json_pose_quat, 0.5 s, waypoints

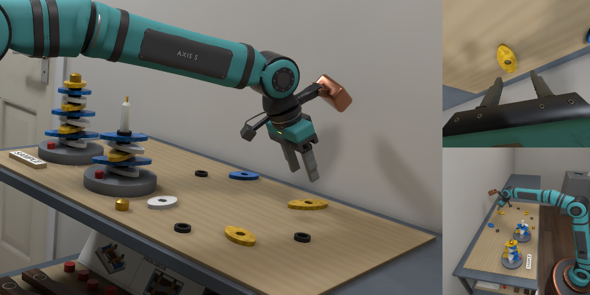R 928 -115 84, 49 -3 -87, 7 100 0, 58. Base. Camera 61 -1079 417, 55 80 -23, 84 -54 11
{"arm": {"position": [0.928, -0.115, 0.084], "rotation": [0.252, 0.037, 0.967, -0.007], "gripper": 0.058}, "base": [0.000, 0.000, 0.000]}

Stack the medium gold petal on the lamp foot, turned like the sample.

{"arm": {"position": [0.941, -0.133, 0.070], "rotation": [0.259, 0.033, 0.965, -0.007]}}
